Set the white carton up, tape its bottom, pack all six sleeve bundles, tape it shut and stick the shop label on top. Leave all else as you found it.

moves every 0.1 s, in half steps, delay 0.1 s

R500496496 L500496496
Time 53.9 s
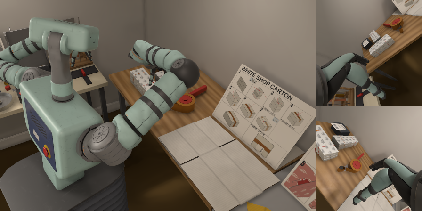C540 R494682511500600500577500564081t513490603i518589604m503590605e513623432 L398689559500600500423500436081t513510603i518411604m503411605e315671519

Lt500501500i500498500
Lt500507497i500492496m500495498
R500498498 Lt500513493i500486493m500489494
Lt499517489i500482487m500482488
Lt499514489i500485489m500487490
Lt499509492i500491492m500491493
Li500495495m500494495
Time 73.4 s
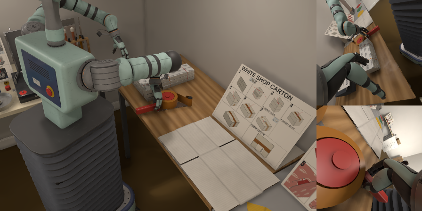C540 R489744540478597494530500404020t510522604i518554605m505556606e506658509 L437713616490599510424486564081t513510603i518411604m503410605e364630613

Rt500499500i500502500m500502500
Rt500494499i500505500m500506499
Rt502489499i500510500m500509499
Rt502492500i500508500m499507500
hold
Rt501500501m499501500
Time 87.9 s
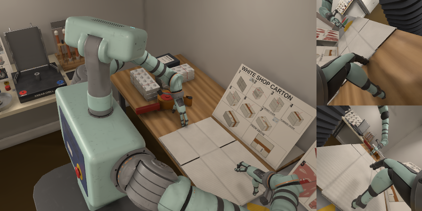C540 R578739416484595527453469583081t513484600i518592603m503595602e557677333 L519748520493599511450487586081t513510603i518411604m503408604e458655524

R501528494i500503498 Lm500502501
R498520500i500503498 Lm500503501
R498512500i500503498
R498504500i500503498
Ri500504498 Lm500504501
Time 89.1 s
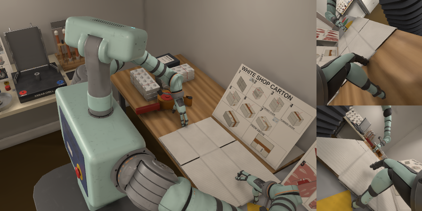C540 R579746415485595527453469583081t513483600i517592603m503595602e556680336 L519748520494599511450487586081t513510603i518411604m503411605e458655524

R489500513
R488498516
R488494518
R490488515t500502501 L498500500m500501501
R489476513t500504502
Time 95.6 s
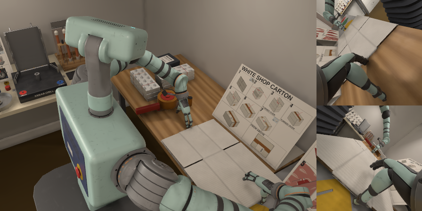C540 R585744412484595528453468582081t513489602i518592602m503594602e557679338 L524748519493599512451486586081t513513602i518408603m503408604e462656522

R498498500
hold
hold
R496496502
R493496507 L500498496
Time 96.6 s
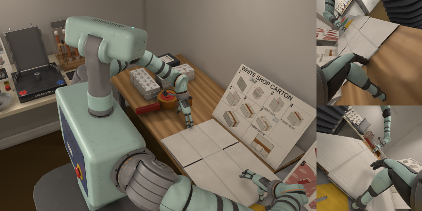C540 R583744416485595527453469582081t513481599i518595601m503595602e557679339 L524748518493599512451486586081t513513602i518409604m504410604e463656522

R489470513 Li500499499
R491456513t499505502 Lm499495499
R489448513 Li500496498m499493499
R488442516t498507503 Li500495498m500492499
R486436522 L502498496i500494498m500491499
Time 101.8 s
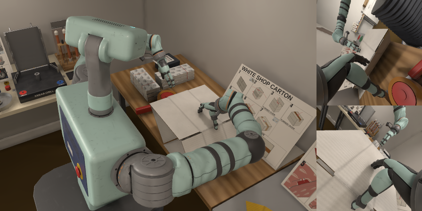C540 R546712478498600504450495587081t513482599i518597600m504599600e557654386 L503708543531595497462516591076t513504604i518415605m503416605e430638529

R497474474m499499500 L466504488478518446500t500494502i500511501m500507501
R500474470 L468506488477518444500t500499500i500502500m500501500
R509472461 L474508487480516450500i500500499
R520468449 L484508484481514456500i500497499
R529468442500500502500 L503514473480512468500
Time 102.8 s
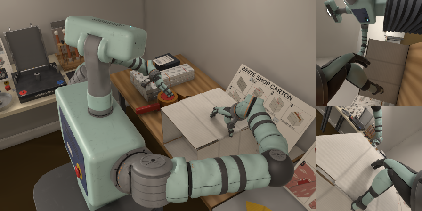C540 R556699455497600507452492587081t513481599i518597599m503598600e565647362 L509718526566560454498562578070t513502604i518419605m503419605e436660528

R530462444500500500500 L570542429478508517500
R535464434504498500500 L558536441482506514500
R543474418508496497500 L537524457489502507500
R551488401511496495500 L516510478496500502500
R556498393515496492500 L503500492
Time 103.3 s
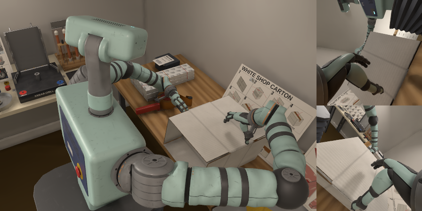C540 R567691437499599512450489586081t513481599i518597599m503598600e565643345 L524728511557558441494574567070t513502604i518419605m503419605e454674520

R558506391517494492500 L499498494
R558522395523492489500
R557546401532490484500 L500500498
R555564405538488481500 L500500498
R554572407542488479500 L500500496
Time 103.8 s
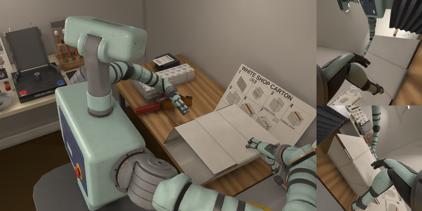C540 R584700406509592539441473576081t513481599i518598599m503598600e556652314 L524729510557558441494574567070t513502604i518419605m503419605e455675519

R547574416544488477500
R540574429544488477500 L498498496
R518572468544488477500 L498500498
R488568521546488477500 L500500498
R472558554540488477500
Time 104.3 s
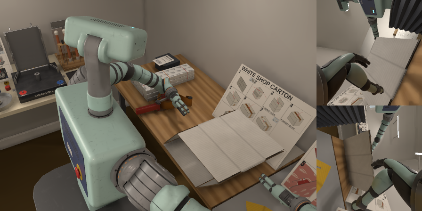C540 R592719396519564575426459553081t513481599i518598599m503598600e549673311 L525730509557558442494574567070t513502604i518419605m503419605e455676519

R468544554530490482500 L498498498
R476524537519496488500 L498498498
R488508516507498495500
hold
R498496500500500500500
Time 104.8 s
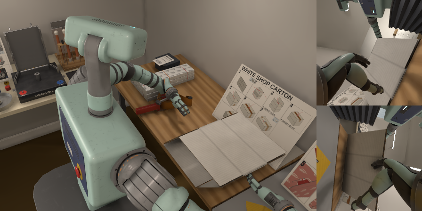C540 R588726404520549585420458543081t513481599i518598599m503598600e547683317 L525730509557558441494574567070t513502604i518419605m503419605e455676519

hold
R493490507t500505503i500494503m500495503 L499498494t500494500i500507500m500505500
R484478522t500510505i500489506m500489505 L504496485
R476464537t500511505i500489505m500489504 L506496481i500507500m500505500
R472456550i500489503m500489502 L506496483t500496500m500505500
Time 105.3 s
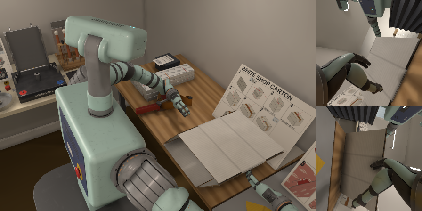C540 R585722409520549585420458543081t513488603i518589604m503589604e547682316 L526730507557558441494574567059t513496604i518426605m503424605e455676519

R466456556t500510502i500490501m500490501 L503498488t500490500i500507500m500503500
R465460559t500508501i500490500m500487500 Lt500498500i500501500
R465466559i500494500m500489500 L498496498m500501500
R465474559t500504500i500494500m500495500
R468486550500500502500t500505500i500495500m500497500
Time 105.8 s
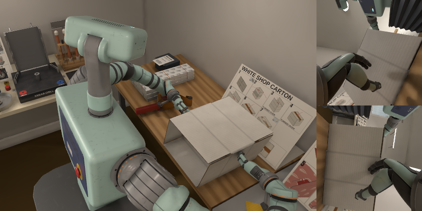C540 R576713425520550585420459543063t513499605i518576605m503573605e550681320 L527730505557558441494574567053t513493604i518428605m503427605e455676519

R472498539499498508500
R478514523496494521500t500504500m500499500
R485532508494492535500t500502500
R488546499493490543500t500507500i500495500m500498500 L500498498
R489550495491490547500t501516500i500489500m500495500 L500498496
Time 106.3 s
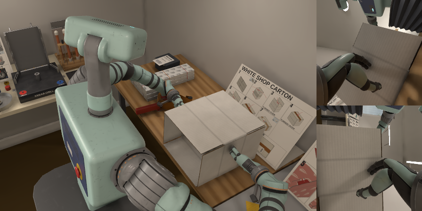C540 R571718431505555583428444541055t513504605i518572605m503572605e551684326 L527730505557558441494574567053t513493604i518428605m503427605e455675519

R490546497491490543500t501522498i500486499m500493499 L499496494
R490538499492492535500t500497500i500504500m500502500 L501496494
R490522501495494525500 L503492492
R492502503497498512500m500506501 L501488490
R494476503495500509500m500505501 L501470490497500506500
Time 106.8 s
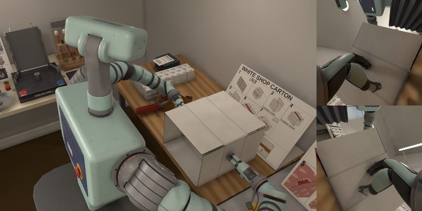C540 R568728431480557579447425540048t513509605i518569605m503569605e551690336 L527729504557558442494574567051t513493604i518431605m503430605e454675520

R496448498490500515500i500504500 L501446488490500517500
R497430492485500526500i500505500m500506501 L500430484485500528500i500495501
R497424488480500535500i500506501 L500424480480500537500i500494501m500495501e494440519
R497428488477498541500m500507501 L499426478477500541500i500493501m500494501
R497436488477498543500i500507500 L501436478475500543500i500492500
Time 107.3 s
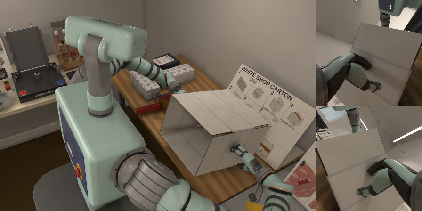C540 R567712428463561570468421553050t513506605i518569606m503570605e555680330 L527713501540562433472578556050t513494604i518433606m504431605e450660525

R497446488477500543500m500507501 L501446478475500543500i500491500m500494501
R495454489475500543500i500508499m500507500 L499454476475500543500i499490499m500493500
R492462487475498543500m500507500 L497462474475500543500i499490499
R490470487477498543500i500508500 L495468474475502545500i499489499m500493500
R486478486477498543500m500507501 L495478472475502545500
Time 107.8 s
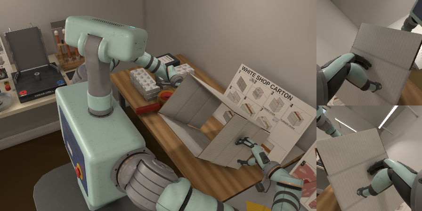C540 R567702424441556558497427568052t513506605i518571605m503572605e557673327 L525702497518557420443573539052t513494604i518430605m503429605e450653527

R484486484475498543500i501508500 L493486471475500543500i500490500m500494501
R484494484475498541500 L491494471475500543500i500489500
R482502484475498541500 L491500471477502545500e516492496
R482510484475498543500 L490508469477502545500i500489499e520496496
R480518484475498543500i501508499 L488518467475500543500e520508496
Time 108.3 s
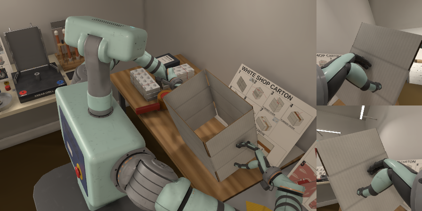C540 R564700417419536546526452584053t513506605i518571606m504572605e557669323 L522700490496537407415547523053t513494604i517429606m503427605e451650526

R482524486476498539500 L493524471479500541500
R489528491479498531500i501509499 L497526476482502534500i500489499m501496501
R496528500486496520500 L504526485488502521500
R505522511495496509500 L515524494495502511500i501489499
R510520517498498502500 L522522499m501497500
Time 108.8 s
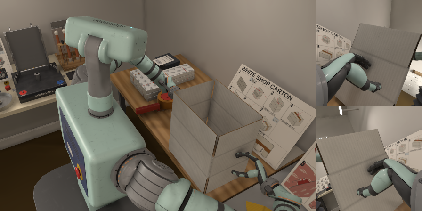C540 R564707414411521541535472590053t513506605i518572605m504573605e557672326 L522707488489521403405527516054t513494604i518428606m503427606e456655525

R512518519i500508500 L522518501
R510514517 L520514500
R504508514 L516510498
R499504510 L509504495m500498501
Rm500504500 Li500490498m500499501
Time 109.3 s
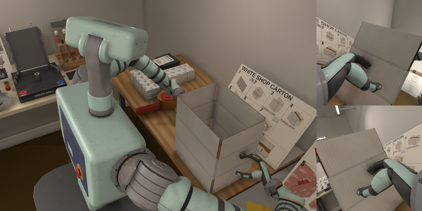C540 R569711417411520541535472589054t513506605i518572605m504573605e558675332 L527711490489521403405527516054t513494604i518428606m504426605e460660522

Ri500509499 Lm499499501
hold
Li499490499m499499501
R494498503t500496500i499514499m499508501 L499498494t500504500i499485498m499494500
R498498498m499509501 L496498500m499493500
R505488487498498496500i499514498m499508500 L491488511502504500500i499485498m499493500
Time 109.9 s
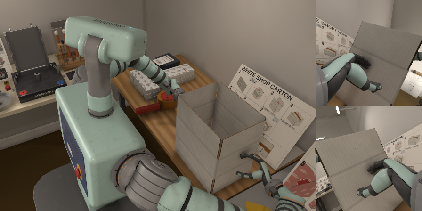C540 R569712416411520541535472589061t513504605i518577606m503578606e558675332 L526712491489521403405527516060t513496604i517423604m503424605e460660522

R511470473499496492500i500511498 L485468524506506497500m500495500
R518438468498492482500i500503499m500498500 L479438531515508492500i500498500m500501500
R521404473496486468500i500493501m500495500 L481404526529514487500i501508502m501503500
R520380482495482458500i500491501 L486380520538518481500i501510502
R519372488497480454500i500492501 L490370515542520479500i500509502e472392501
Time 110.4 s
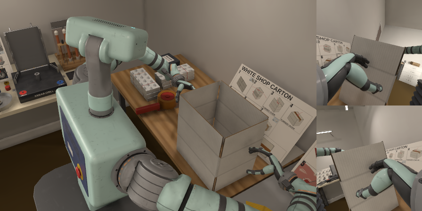C540 R575693410415541532520469593064t513502605i517581605m503578605e560659326 L522693498483541410410531531065t513498604i518419604m504422606e454642526

R519368490496480452500e508450503 L489366513546520479500e475392493
R519368490494480450500m500499500e507412511 L489366513546522479500
R512386499494480448500 L494382503546522479500
R504412514496480448500 L503412488548522478500
R492450535496478446500 L513450470550524476500
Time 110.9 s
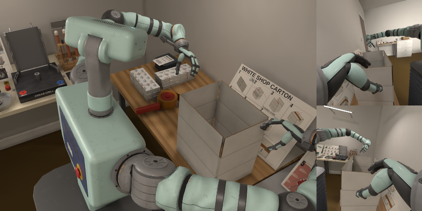C540 R580663409440578515487472595062t513502605i517577605m503577605e561636328 L521663500481579441426528561062t513498604i517424606m504423606e446618523

R482488552495476442500 L524488449551526474500
R477512563495476438500 L531512436553526474500
R474520568495476438500 L531520434555524473500
R475516559496478446500 L525516441548520476500e525458471
R479512543497484458500 L517512454536516482500e523468475
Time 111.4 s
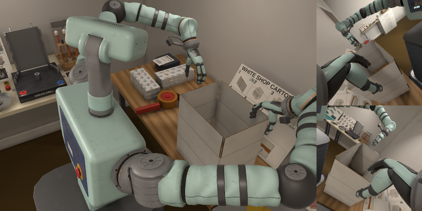C540 R576666425488599501455494589062t513502605i517577605m503577605e563628339 L530666486495599489447506585062t513498604i517424606m504423606e451606516

R485506526499490474500 L509506471523510487500
hold
L500498498
L500498500500500500500
hold
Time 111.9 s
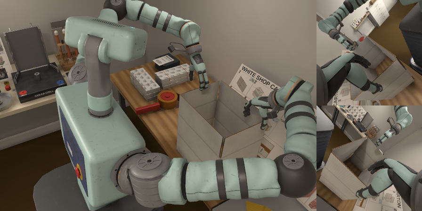C540 R575667429500600500451500587062t513502605i517577605m503577605e563627342 L531667483500600500451500587062t513498604i517424606m504423606e453604514

R500508500 L498506500
R500524500 L498522500
R502544504 L502544504
R507564507 L507564505
R504566516 L512566497
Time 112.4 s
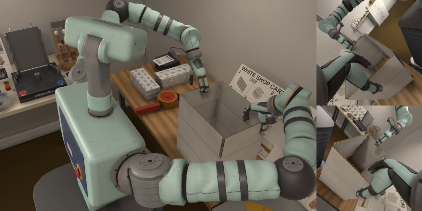C540 R576677430499600500451500587062t513502605i517577605m503577605e564632343 L532677484500600500451500587062t513498604i517424606m504423606e456608516

R491552529 L520552480
R477534545 L525532459502500500500
R465516559 L531518442
R461516561500500498500 L533518434
R463532559498500496500 L531532436502500500500
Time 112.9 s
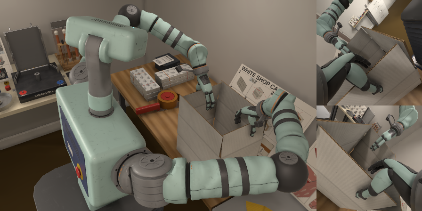C540 R570687443500600500451500587069t512495604i517577605m503577605e565636354 L540687473499600501451499587067t513503604i517424606m504423606e468612511

R470552550493500495500 L526552451506500503500
R480572535489500493500t501509501 L518570468513500507500t500493501
R491580513485500492500t501510501 L507578487515500508500t500492501
R503580492485502492500t501511501 L495580507515500508500t500492501
R511572477487500491500t501511501 L486572522515500506500t499491501
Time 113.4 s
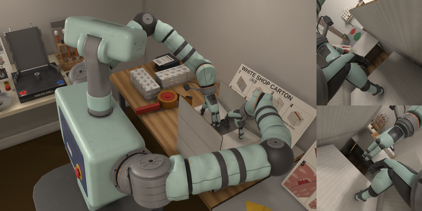C540 R566703450506599489451513586067t513498604i517577605m503577605e564640366 L544703466493599511452487587066t513502604i517424606m504423606e480615504

R516556466491500493500t500509500 L480556533511500505500t499492501
R516536466496500496500 L480536533506500501500
R511520475498500498500t500499500 L483518524t500501500
R506506485t500495500 L489506513t500504500
R503500492t500493500 Lt500506500
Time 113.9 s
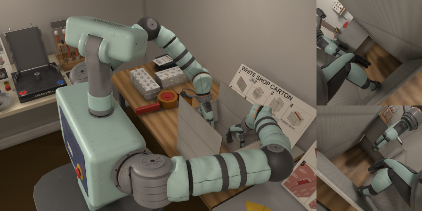C540 R570714443510598482452521585053t513511604i517577605m503577605e565645364 L540714473490598518452479585054t512490605i517424606m504423606e483619504

Rt500491500 Lt500508499
Rt499490500 Lt500509499
Rt499490500 Lt500509499
Rt499489500 Lt500510499
Rt499488499 Lt500510499
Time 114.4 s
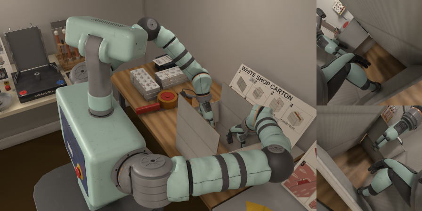C540 R570714443510598482452521585057t513507605i517577605m503577605e565645364 L540714473490598518452479585057t512493605i517424606m504423606e483619504

R500498496t499489499 Lt501511499
Rt499489499
R498496498 L498496498t501510499
R493486509t499490498 L503486490498500500500
R486472522504500502500t499491498 L511472475496500498500
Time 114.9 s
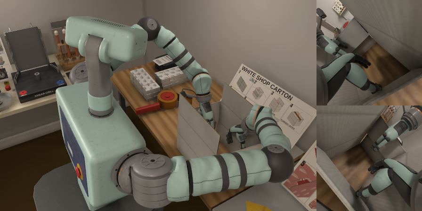C540 R570714444510598482452521585064t513500605i517577605m503577605e565644365 L541714472490598518452480586064t512500604i517424606m504423606e483619503

R479456531509500505500 L516456466493500495500t501506499
R477438531513500507500t499496499 L516438466489500493500
R485420524513500509500t500501500 L509420473485500494500t500499500
R493404513513500507500t500505501 L502404482485502494500t500495501
R503398510510500503500t501506501 L491394479483508494500t500494501
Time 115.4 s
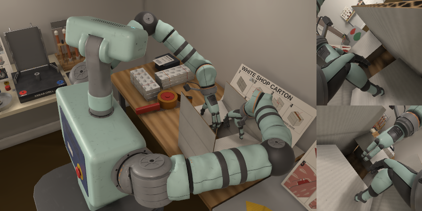C540 R566695451505600493451509587068t512497604i517577605m503577605e564638365 L544696465495600508452491587067t513503604i517424606m504423606e478612504

R514396514508498497500t501505501 L478390464479516494500
R522400520507498493500 L466390452475524495500
R527402523509498491500 L459392444471530495500
R531414525509498491500 L459408440469532496500
R533428526509498491500 L456430435467534494500
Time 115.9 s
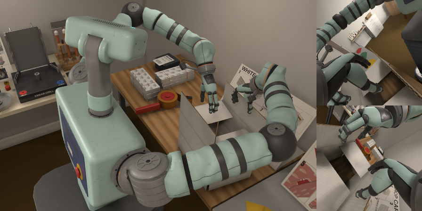C540 R573669457510599501450505586063t513501605i517577605m503577605e562627368 L536667451500599485473515595063t513499605i517424606m504423606e468608509

R540454530513498488500 L454456431463536494500
R544490535514498486500 L453482429461538494500
R544510535513498486500 L458496436465534494500
R536516528511498489500 L468500449473526495500
R522512516509498491500 L478500466484516498500
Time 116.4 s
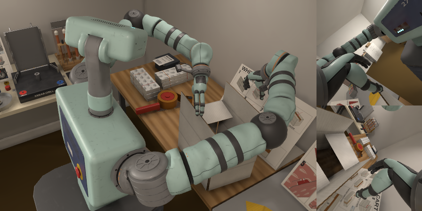C540 R585666467520597512448500585063t513501605i517577605m503577605e560629377 L525661433497590456504544590063t513499605i517424606m504423606e471618513

R506504503 L488498483492506499500
hold
hold
R498498498
hold
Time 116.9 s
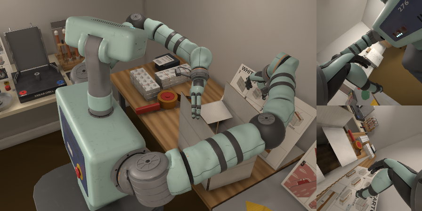C540 R586667467522597514448500585063t513501605i517577605m503577605e560630377 L524661431496588453507547588063t513499605i517424606m504423606e472620513

hold
L500500498
L498500498
L498500498
hold
